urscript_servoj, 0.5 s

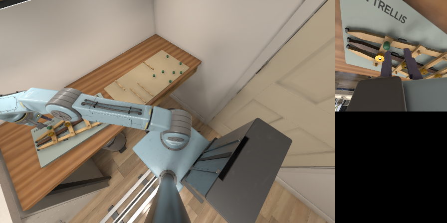R joints -36 70 14 34 -40 92 -15, 612 459 962, 0 0 -100, 53 -85 0, 25. Torso joints 579. Base. Camera -17 141 1545, 30 -32 -90, -72 -69 0
servoj([-0.6321, 1.2264, 0.2375, 0.5909, -0.7045, 1.6031, -0.2689])
rq_move(165)
set_torso([0.579])
set_base([0.000, 0.000, 0.0000])

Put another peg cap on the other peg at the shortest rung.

servoj([-0.4582, 0.9668, 0.3036, 1.1425, -0.6335, 1.2627, -0.0823])
